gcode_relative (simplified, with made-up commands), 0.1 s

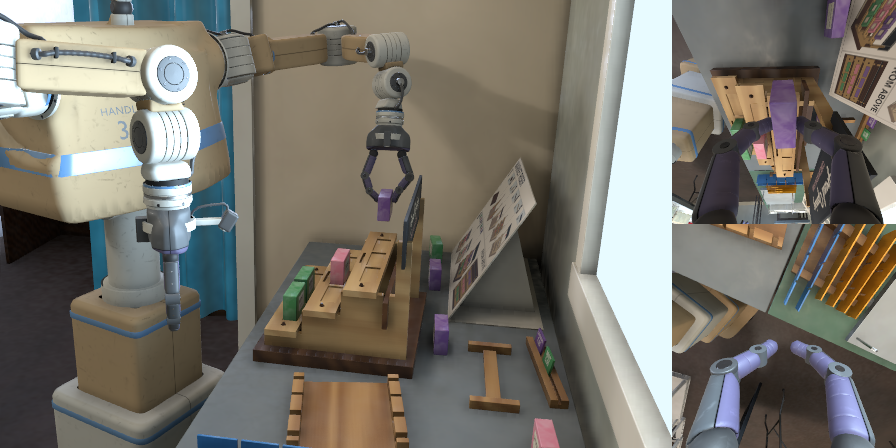R 373 -286 236, 3 -4 -100, 69 -72 5, 14, tips 0 -16 146, 0 15 147. L 339 400 234, 10 -23 -97, 93 36 1, 20, tips 0 19 145, 0 -17 146. Base. Camera 982 -922 638, -48 83 -30, 86 50 2

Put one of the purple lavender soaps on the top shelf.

T1 G91 G1 X0.0 Y0.0 Z0.0 A0.0 B0.0 C0.0 S14.1
T2 G91 G1 X8.1 Y-23.0 Z9.8 A0.0 B0.0 C0.0 S5.3
